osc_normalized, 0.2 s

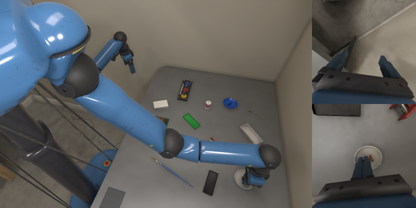R 413 -653 24, -1 0 -100, 85 53 -1, 5. L 526 254 57, 12 1 -99, 24 97 4, 94. Base. Camera -10 -620 834, 42 50 -76, 72 -69 -5

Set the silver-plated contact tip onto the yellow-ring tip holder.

[0.016, -0.004, 0.039, -0.001, 0.000, 0.041, 1.00, 0.000, 0.000, 0.000, 0.000, 0.000, 0.000, -1.00, 0.000, 0.000, 0.000]
